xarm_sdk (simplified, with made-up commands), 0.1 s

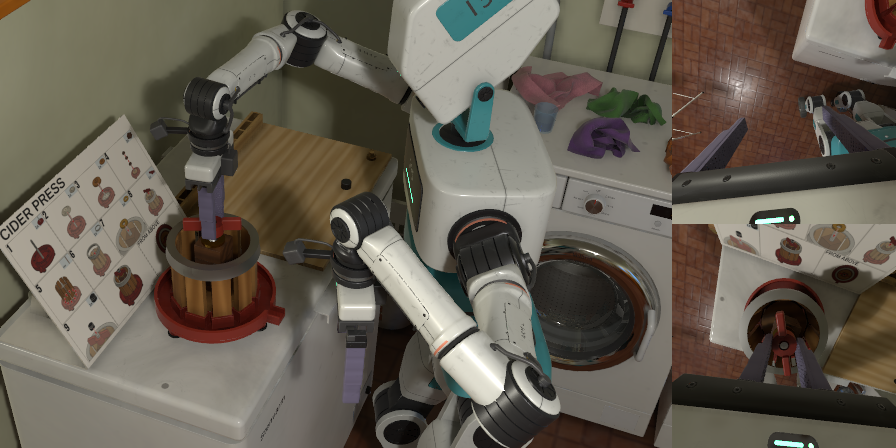R 490 -26 219, 0 0 -100, -24 -97 0, 38. L 270 340 259, 0 0 -100, 0 -100 0, 128. Base. Camera 377 1271 1243, -6 -78 -62, -100 5 5
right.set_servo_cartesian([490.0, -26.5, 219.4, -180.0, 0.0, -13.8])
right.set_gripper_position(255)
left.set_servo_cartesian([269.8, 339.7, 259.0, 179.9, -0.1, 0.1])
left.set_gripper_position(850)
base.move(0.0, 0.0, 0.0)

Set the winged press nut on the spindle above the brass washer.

right.set_servo_cartesian([490.0, -26.5, 218.4, -180.0, 0.0, -13.7])
right.set_gripper_position(516)
left.set_servo_cartesian([269.9, 339.7, 258.9, 179.9, -0.1, 0.1])
